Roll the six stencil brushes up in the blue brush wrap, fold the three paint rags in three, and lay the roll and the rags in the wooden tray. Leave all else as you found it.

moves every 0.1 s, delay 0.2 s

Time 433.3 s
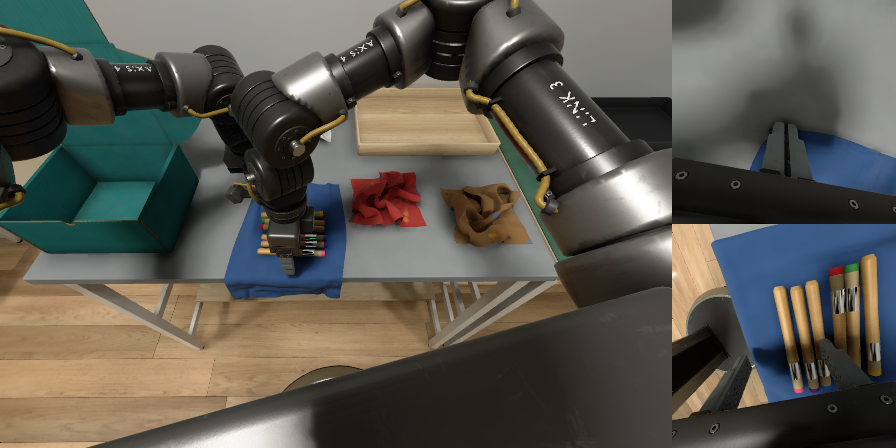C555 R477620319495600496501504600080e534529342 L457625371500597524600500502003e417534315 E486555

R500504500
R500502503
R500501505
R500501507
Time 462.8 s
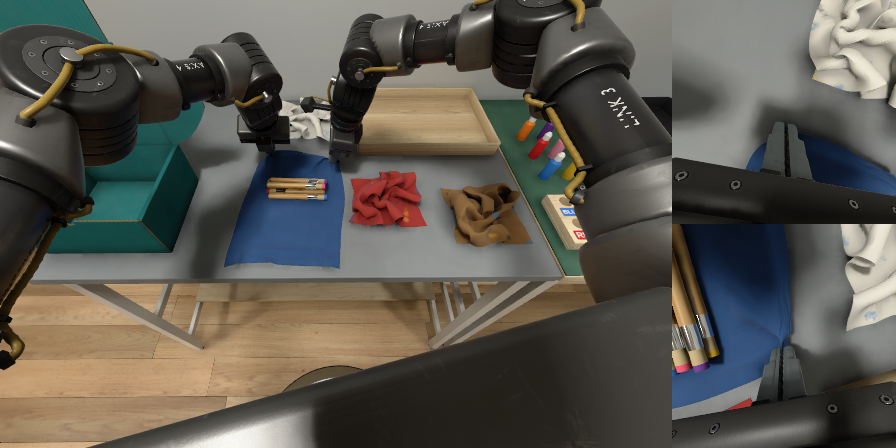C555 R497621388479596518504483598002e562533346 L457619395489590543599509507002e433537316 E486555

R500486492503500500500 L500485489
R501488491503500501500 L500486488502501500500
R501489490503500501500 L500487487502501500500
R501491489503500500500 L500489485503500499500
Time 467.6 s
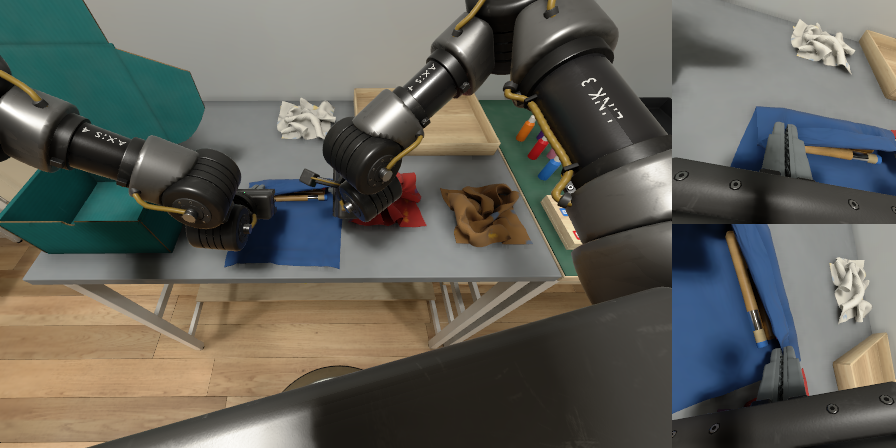C555 R498617360473569567502431572002e551528345 L457616357504554584600497497002e408534312 E486555

L500500500
R500500500500500501516 L500500500500500500522
hold
hold
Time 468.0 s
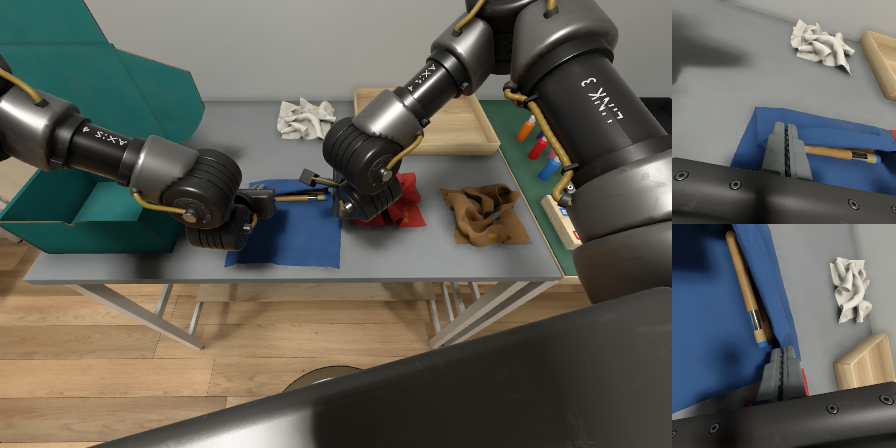C555 R498617360473569567502431572002e551528345 L457616357504554584600497497002e408534312 E486555

hold
hold
hold
hold
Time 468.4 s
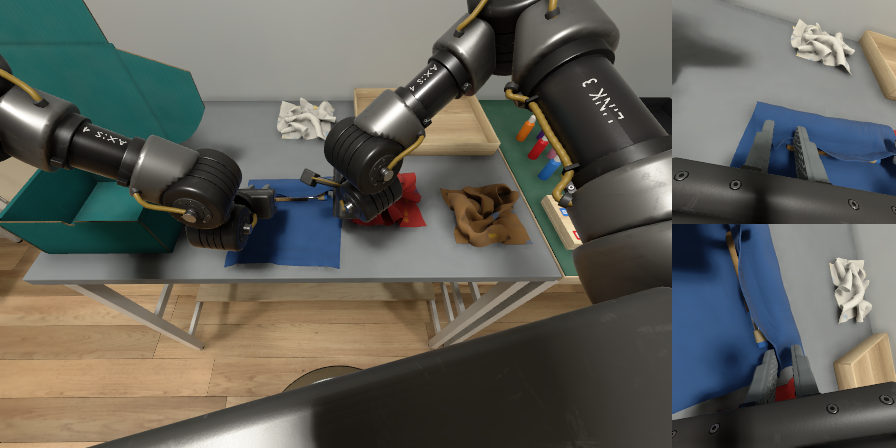C555 R498617360472569567503431572018e551528345 L457616357504554584600497497024e408534312 E486555

hold
R501498498 L500498497
R502494494 L499496493
R504489488e482479492 L500491486
R506484483500500499500e474467487 L500487480e525482503
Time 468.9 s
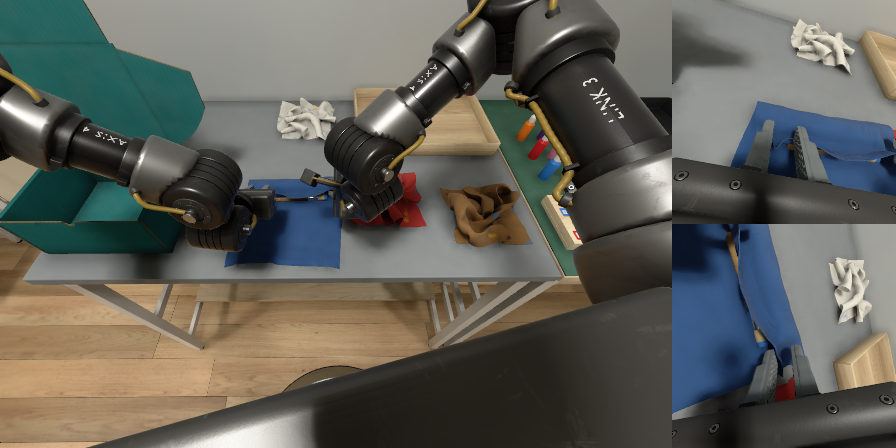C555 R498616359472569567503431572018e551527345 L457615356504555584600497497024e409533312 E486555

R506483479497501499500e479464485 L499486476497500500500e530470501
R504488477491502498500e495472489 L496489475493499500500e520467497
R502494481489502498500 L495494480492499501500e507476495
R500498490 L497498489e501490498
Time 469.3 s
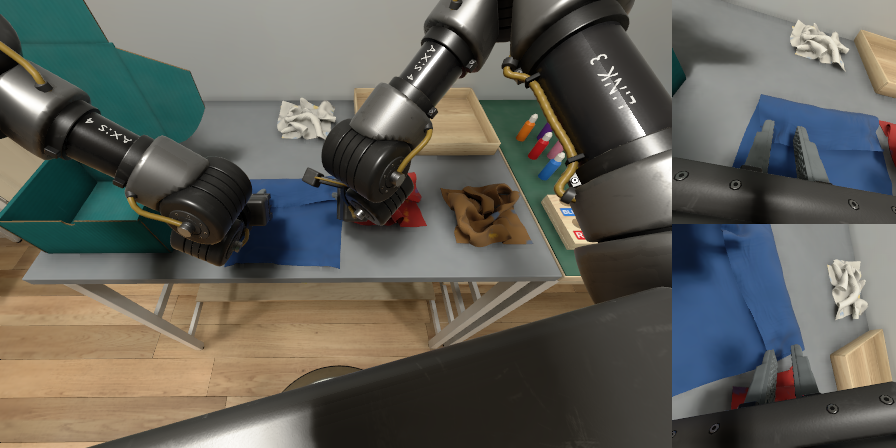C555 R500610351474572564503434575018e544515340 L457610348504558582600497497024e417524313 E486555

Le500497499
hold
R500500500
hold
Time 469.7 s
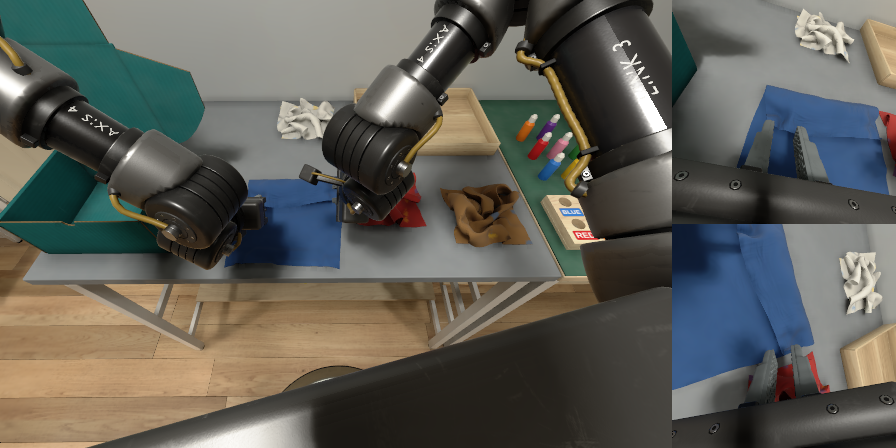C555 R500610348475576560503439579018e545513339 L456610345503561579600497498024e418521312 E486555

hold
R499500491493501498507 L498499491495500500504
R498499482487502497500 L495498482490500500500
R497498476483503496500 L494497477487500499500
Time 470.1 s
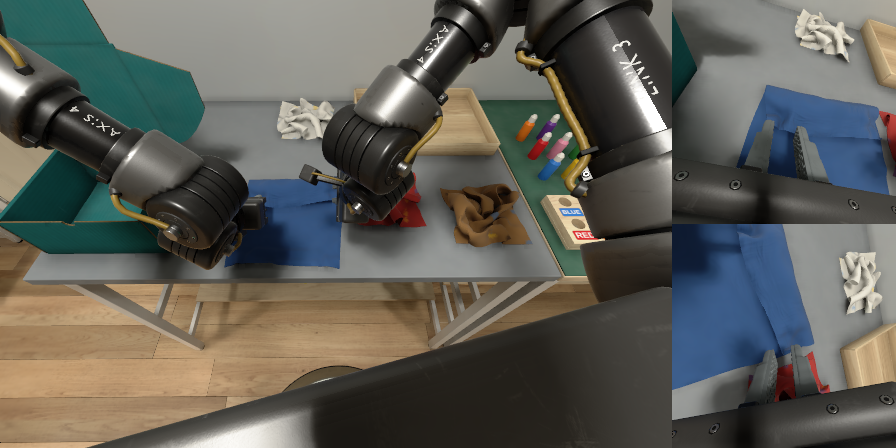C555 R500610347476578558503441581018e546513339 L455610344503563578600498498027e417521311 E486555

R498498475483503496500 L494498476487500500500
R498499476483502496500 L495498477487500500500
R498500477484501496500 L496499479488500500500
R498503478485501496500 L496502480489499500500e493490493
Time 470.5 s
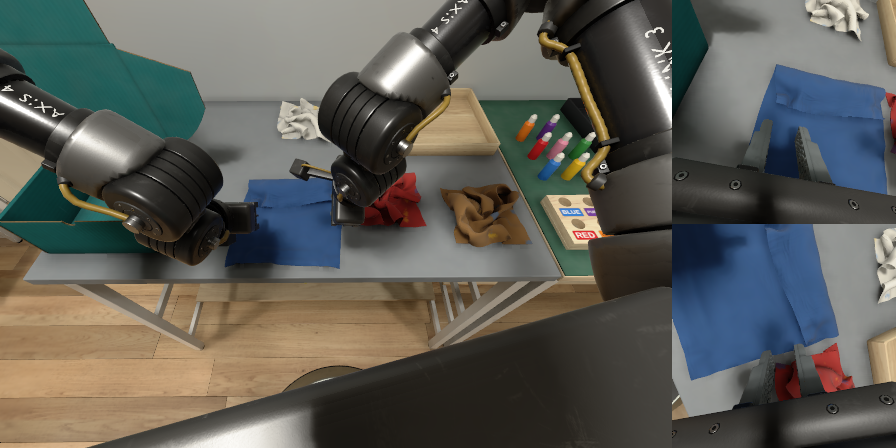C555 R499610338482590539503461592025e550509339 L453609335503575566600497499028e409515308 E486555

R498507477486502495500 L497506481491499501500
R498511478488502495500 L497510482492500501500
R498513479489501495500 L498512484493500501500
R498513482490501495500 L498512485494500501500
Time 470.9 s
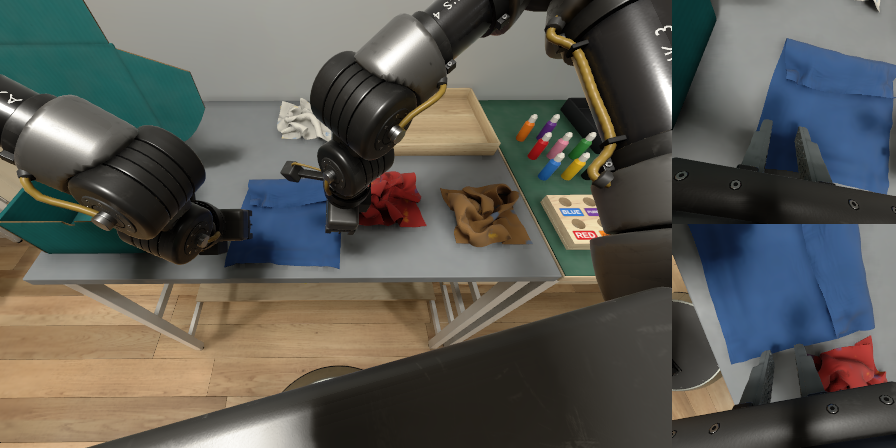C555 R498612329489597521504479598025e549510339 L452611327502583555600498500028e407513306 E486555

R498511483491500495500 L499510487495500501500
R499510484492500496500e490506500 L499509488495500501500
R499508486493500497500 L499508489495500501500
R499507489494500497500 L499506491
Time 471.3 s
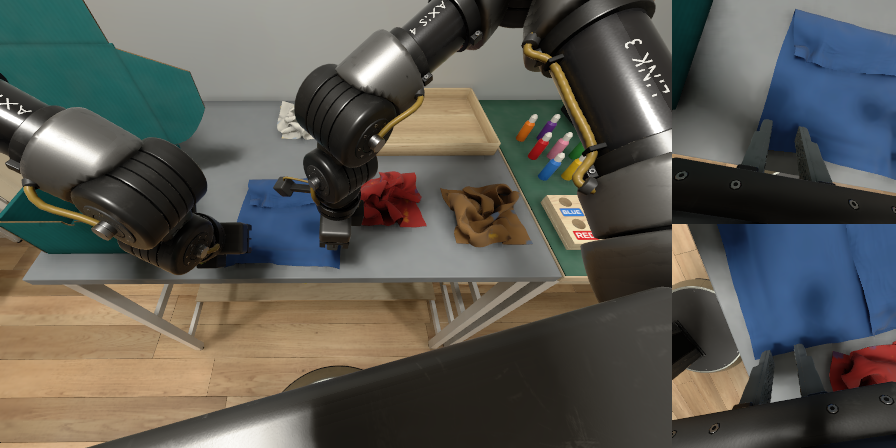C555 R497617322495600509503492600025e545514340 L451615321501587549600499500028e408515307 E486555

R499506491495500497500 L500505493497500500500
R499505493496500498500 L500505494
R499504494 L500504495498500500500
R500502497499500499500
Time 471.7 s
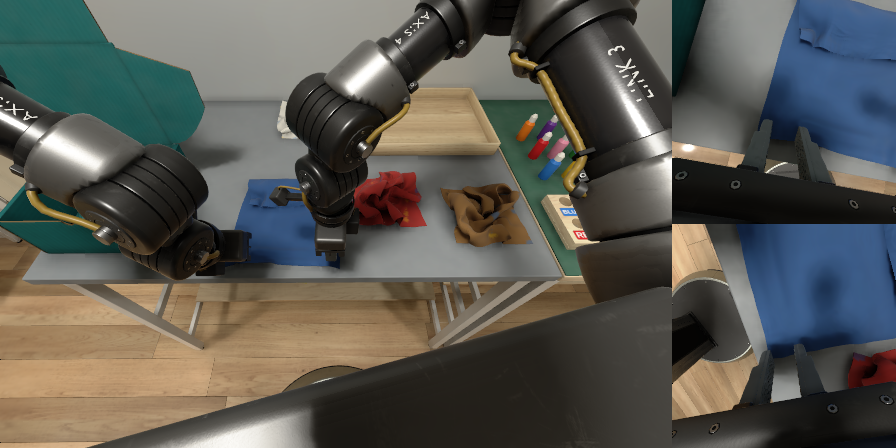C555 R497619318499600501503499600025e543516340 L451618318500589545600500500028e408516308 E486555

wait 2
R500500500
hold
R499502500500501500500 L499502501
R499505500500502500500 L498505502
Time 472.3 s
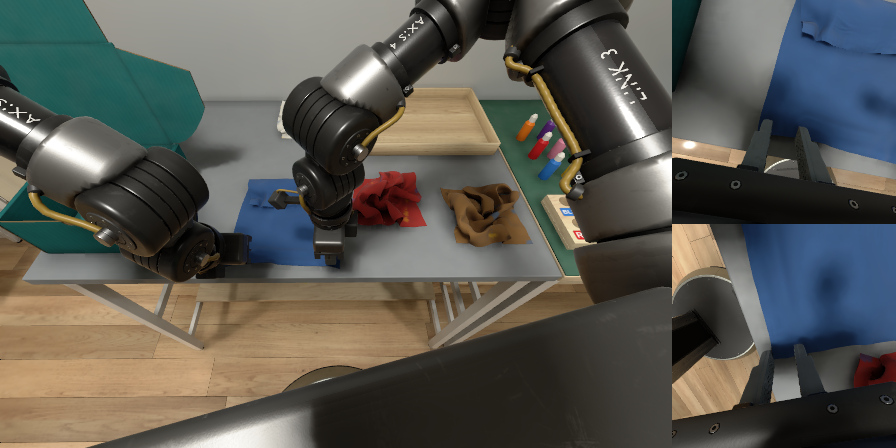C555 R497619317500600500503500600025e543516340 L451618318500590544600500500028e408517308 E486555

R499507501500502500500 L497508503
R499508501499502500500 L496510504
R499508501499502500500 L497510504
R499508500 L498508503500500501500
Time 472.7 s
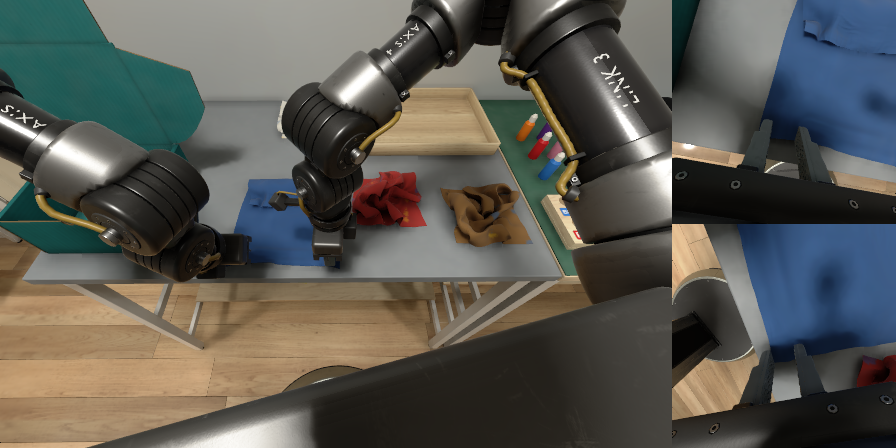C555 R496622318500600500506500600025e542519341 L450621319500590544600500500028e406520309 E486555

R500507500500501500500 L499507502
R500506500 L500506501
R500505500 L500505501
R499505500 L500504500
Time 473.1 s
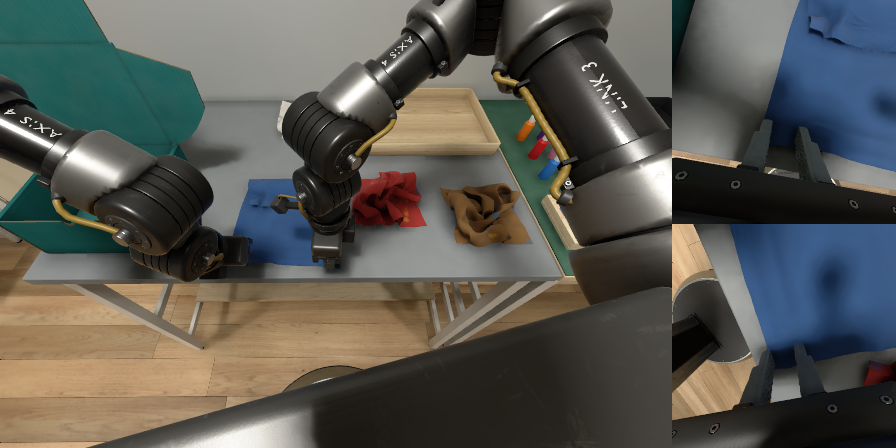C555 R496625318500600499507501600025e541522342 L449624320500590544600501500028e406524309 E486555

L500503500
hold
hold
R500502500500500500497 L500501500499500500497
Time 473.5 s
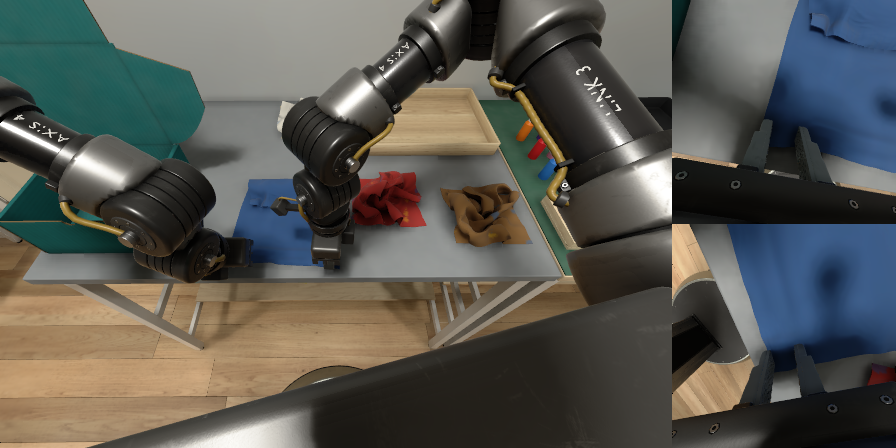C555 R496626318500600500507500600025e541522342 L449625320500590544600501500028e406525310 E486555

R500502501 L501501500
hold
R501502502500500500497 L502501500500500500497
hold
R501502502500500500497 L502501500500500500497
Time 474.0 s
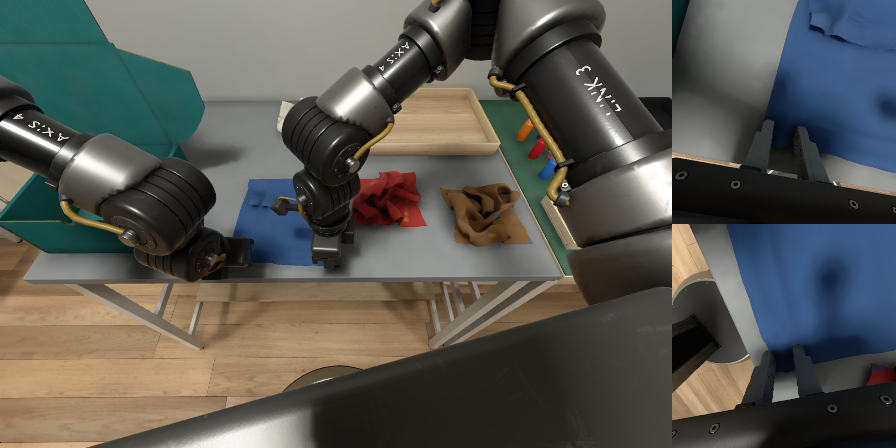C555 R496626318500600500507500600019e541522342 L449625320500590544600501500022e406525310 E486555

R500502502
R500502502500500500497 L502501500500500500497
R500502503
R501502502500500500497 L502501500500500500497
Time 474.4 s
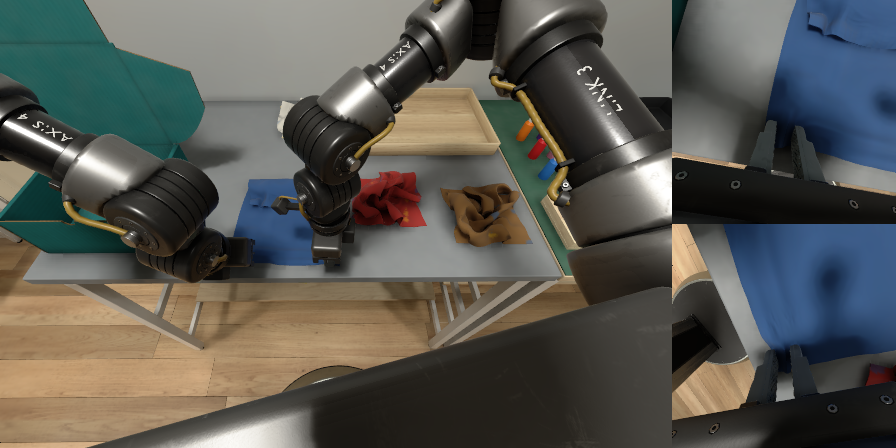C555 R496626319500600500507500600013e541522342 L450625320500590544600501500016e407524310 E486555

R501502502
R501502502500500500497 L502501501499500500497
hold
R501502502500500500497 L501502500500500500497
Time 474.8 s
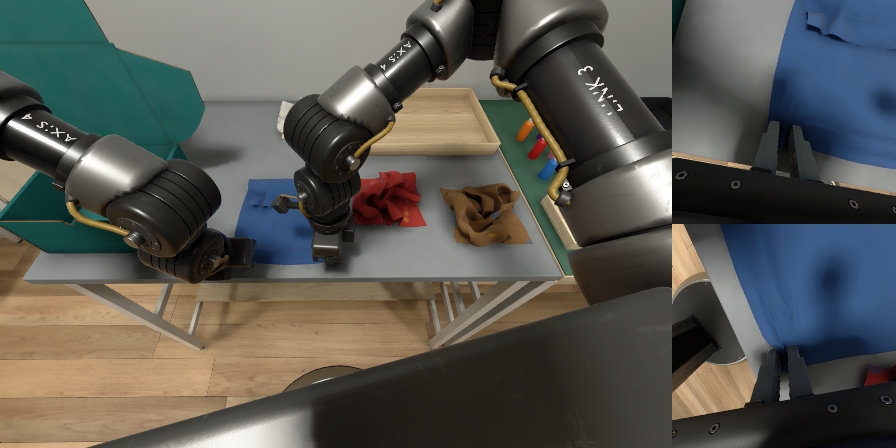C555 R496626319500600500507500600005e542523342 L451625320500590544600501500010e408524310 E486555

R501502503 L501501500
L502501500500500500497
R501502502
R501502502 L501501500
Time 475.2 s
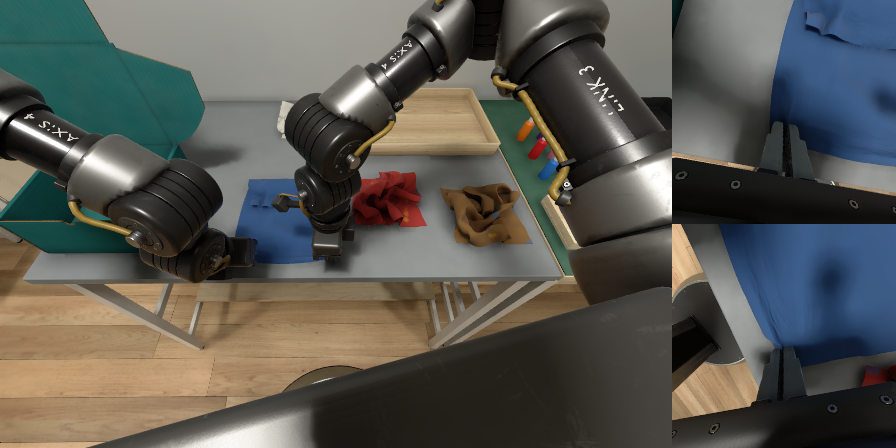C555 R496626320499600500507500600002e542523342 L451625320500590544600501500002e408524311 E486555

R501502502500500500508 L501501500
L502501500
L501501500500500500508
hold
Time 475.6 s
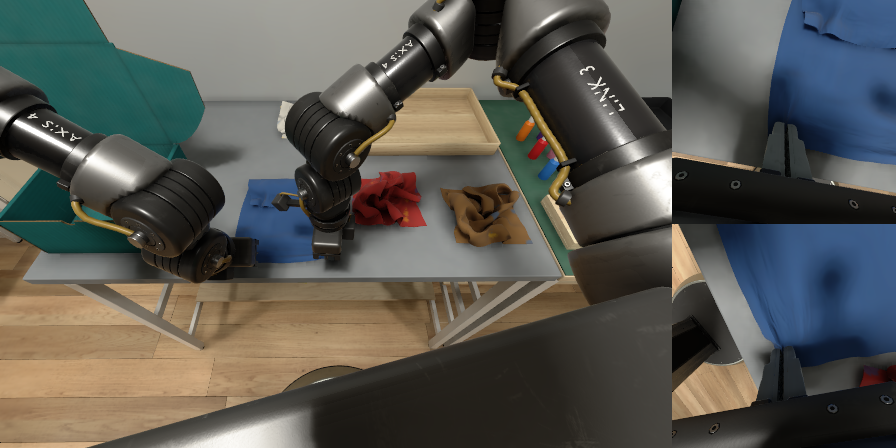C555 R496626320499600500507500600002e543523343 L452625320500590544600501500002e409524311 E486555

hold
hold
hold
R501502501500500499505 L500501501499500500505
R501501501
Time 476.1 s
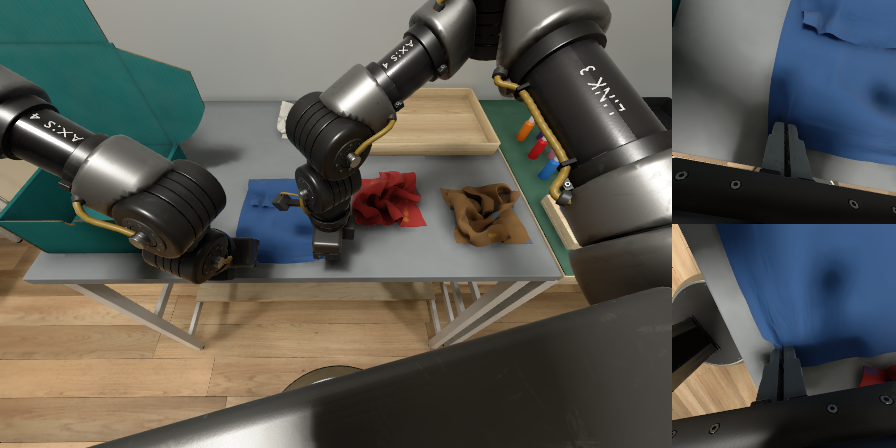C555 R496626320499600500507500600002e543523343 L452625320500590544600501500003e409524311 E486555

R501499502500500500500 L500498502
R501495503 L501494503
R501489505500500501500 L501489505e502487496
R501485506499499502500 L501485506500499501500
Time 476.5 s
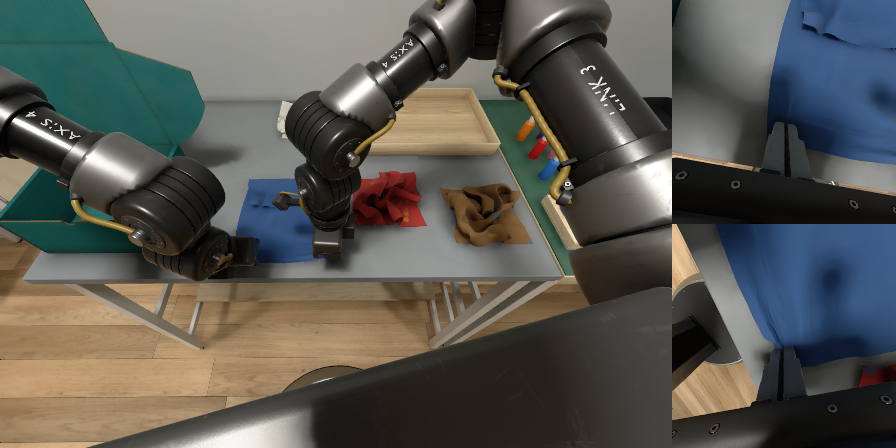C555 R496625321499600500507500600002e543522342 L452624320500590543600500500002e409523310 E486555

R502481507499499502500 L501481507499499502500
R502478509499499502500 L502478509
R502476511499499502500e517481496 L501477511498499501500
R501476512499500503500e518482495 L501477512498499501500
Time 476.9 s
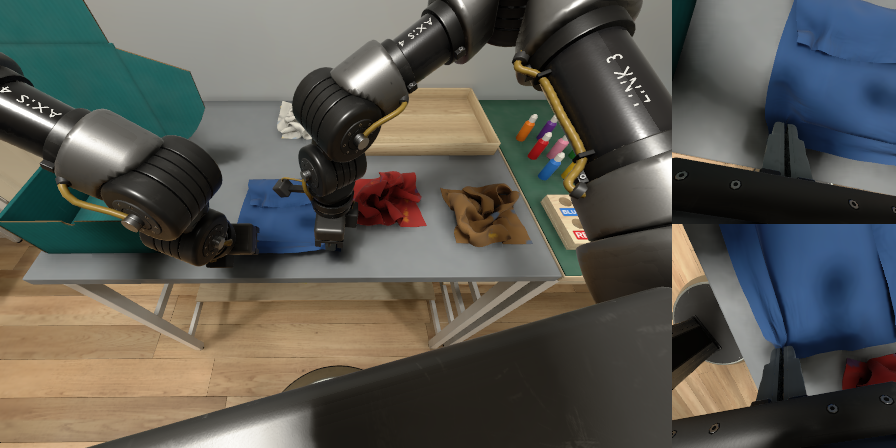C555 R497618324497600499506501600002e549517342 L452617323497590543600502501002e409516308 E486555

R501476512499500503500 L501477513499499502500
R501477512499500503500 L502478514499499502500
R502478514499500503500 L502479515499499502500
R502479516499500502500 L501481517499500502500
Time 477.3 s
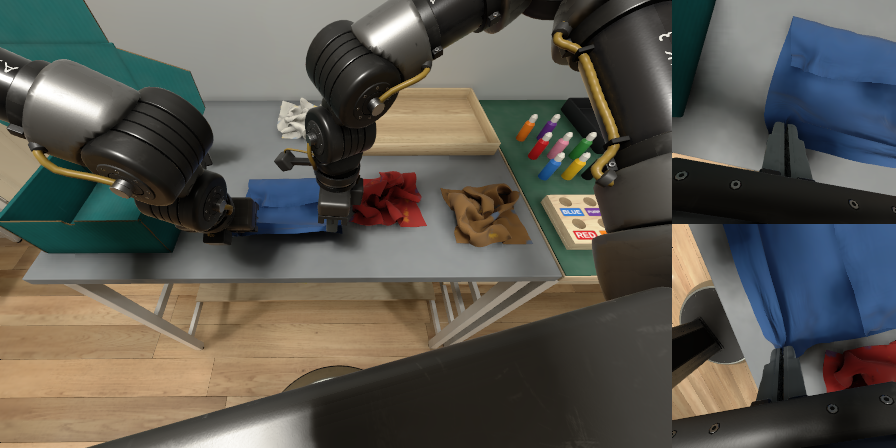C555 R497608329493600497506503600002e557511340 L453608328495591541600505502002e408508304 E486555

R501481519499500502500 L501483519499500502500
R501483520499500503500 L501484521499499502500
R501484521499501503500 L501486521499499502500
R501484522499501503500 L501487522499499502500
